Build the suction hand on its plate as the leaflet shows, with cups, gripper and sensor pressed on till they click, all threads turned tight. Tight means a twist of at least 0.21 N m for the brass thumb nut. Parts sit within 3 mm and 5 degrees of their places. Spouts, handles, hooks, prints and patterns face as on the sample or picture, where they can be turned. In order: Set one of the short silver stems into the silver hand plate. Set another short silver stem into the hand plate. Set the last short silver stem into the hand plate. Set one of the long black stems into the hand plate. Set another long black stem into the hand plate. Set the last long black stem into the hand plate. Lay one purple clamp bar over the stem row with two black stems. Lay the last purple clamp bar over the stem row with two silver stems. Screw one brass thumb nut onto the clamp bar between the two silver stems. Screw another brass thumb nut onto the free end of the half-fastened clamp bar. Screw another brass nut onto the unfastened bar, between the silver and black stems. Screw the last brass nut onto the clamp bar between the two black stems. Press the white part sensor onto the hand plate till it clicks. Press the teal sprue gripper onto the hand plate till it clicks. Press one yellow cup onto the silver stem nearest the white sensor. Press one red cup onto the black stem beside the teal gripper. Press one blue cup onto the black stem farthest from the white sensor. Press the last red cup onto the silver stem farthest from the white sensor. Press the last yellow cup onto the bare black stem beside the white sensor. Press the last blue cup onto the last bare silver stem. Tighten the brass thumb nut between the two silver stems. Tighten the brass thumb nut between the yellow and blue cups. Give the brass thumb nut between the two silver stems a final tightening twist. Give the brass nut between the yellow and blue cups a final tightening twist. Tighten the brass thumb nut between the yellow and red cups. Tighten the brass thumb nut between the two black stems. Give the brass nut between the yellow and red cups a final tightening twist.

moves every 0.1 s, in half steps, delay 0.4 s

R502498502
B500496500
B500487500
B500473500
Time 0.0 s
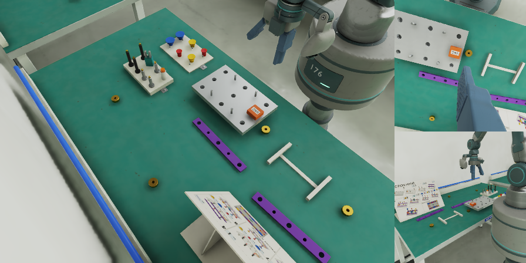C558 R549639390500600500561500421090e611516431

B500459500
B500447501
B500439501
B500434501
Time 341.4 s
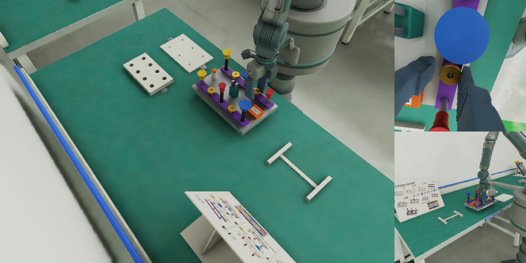C558 R548696411503600503581495558039e560540433

hold
hold
R500488502
R500476502
R499452504
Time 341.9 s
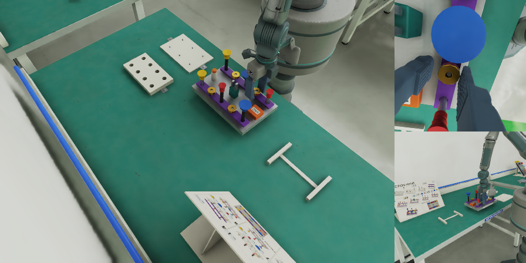C558 R549696412503600503581495558039e560540433

R497434507498496500500
R492424515498488500500
R485428524500480500500
R471438537500474500500
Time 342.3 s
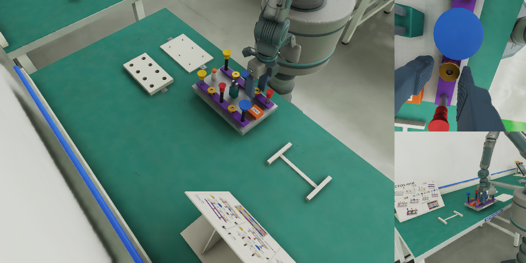C558 R549693412504600503581495558039e561538434

R460450546500468502500
R452470558500464502500
R449488564498462502500
R449508564498462502500
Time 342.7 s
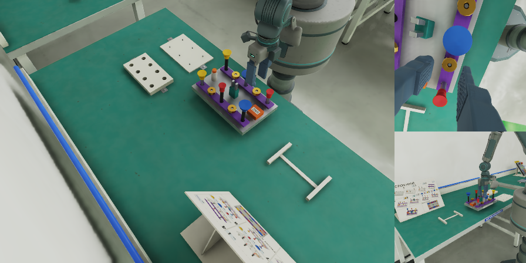C558 R546679415503600503576496565039e566529446

R454522557498464502500
R466532543500468502500
R476534532500474502500
R486530518500482502500
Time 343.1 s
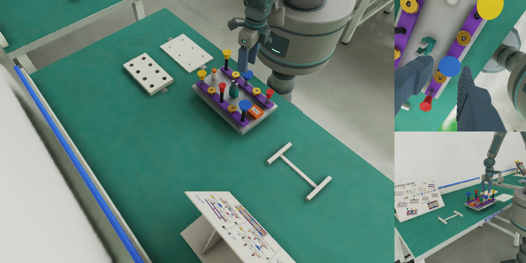C558 R537674426502600502557498582039e564524457

R496524511500490502500
R501512504
hold
R500498502
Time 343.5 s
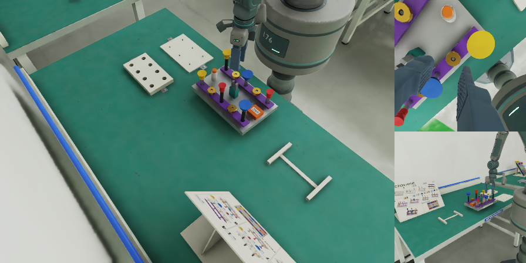C558 R530680434501600501538499592039e557527458

hold
hold
R502506500
R502518502
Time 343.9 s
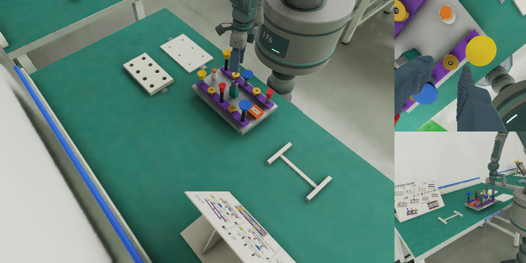C558 R530683435501600501536499593039e554529456

R502534502
R502546502
R502546500
R502538498
R500524498
